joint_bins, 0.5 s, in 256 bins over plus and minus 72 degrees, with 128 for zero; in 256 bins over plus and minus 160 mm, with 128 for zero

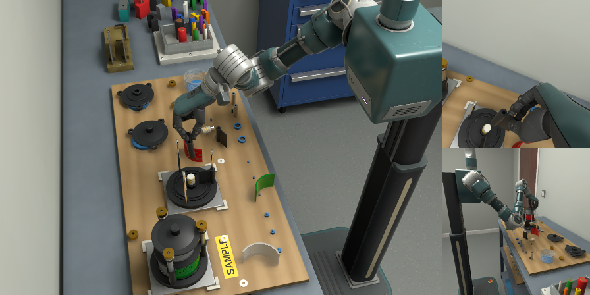R joints 40 18 -36 121 15 -114 59, 513 -41 217, 3 13 -99, 97 -26 0, 0, tips 15 41 124, 24 54 125, 6 54 125, -10 41 57, -22 41 51. Torso joints 792. Base. Camera 627 813 1088, -15 -67 -73, -97 22 0

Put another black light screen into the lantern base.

155 127 100 112 143 126 165 0 128 128 128 128 128 128 128 128 128 128 129 127 128 128 128 128 128 128 128
